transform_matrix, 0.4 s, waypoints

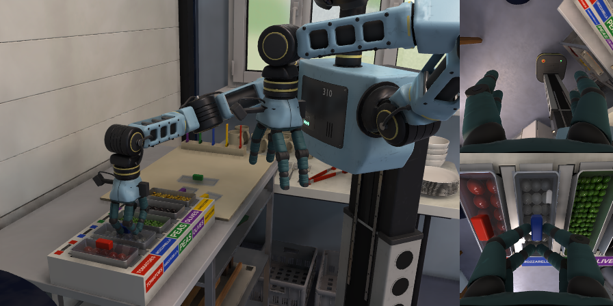R 578 -75 110, 0 0 -100, -65 -76 0, 14, tips 18 -14 131, 19 16 131, -19 7 129, -19 -9 128. L 347 222 338, 0 0 -100, 0 -100 0, 112, tips 19 66 131, 19 -66 131, -19 -66 131, -19 66 131. Base. Camera 703 899 619, -34 -88 -32, -93 36 1
right matrix: 0.764 -0.646 0.001 0.578 -0.645 -0.764 -0.002 -0.075 0.002 0.001 -1.000 0.110; gripper: 0.014; thumb: 0.018 -0.014 0.131; index: 0.019 0.016 0.131; middle: -0.019 0.007 0.129; ring: -0.019 -0.009 0.128
left matrix: 1.000 0.000 -0.002 0.347 0.000 -1.000 -0.001 0.222 -0.002 0.001 -1.000 0.338; gripper: 0.112; thumb: 0.019 0.066 0.131; index: 0.019 -0.066 0.131; middle: -0.019 -0.066 0.131; ring: -0.019 0.066 0.131
base: 0.000 0.000 0.000

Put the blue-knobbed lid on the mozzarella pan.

right matrix: 0.764 -0.646 0.000 0.571 -0.646 -0.764 -0.001 -0.086 0.000 0.001 -1.000 0.136; gripper: 0.025; thumb: 0.018 -0.020 0.131; index: 0.019 0.021 0.131; middle: -0.019 0.017 0.130; ring: -0.019 -0.017 0.130
left matrix: 1.000 0.000 -0.002 0.347 0.000 -1.000 0.000 0.222 -0.002 0.000 -1.000 0.338
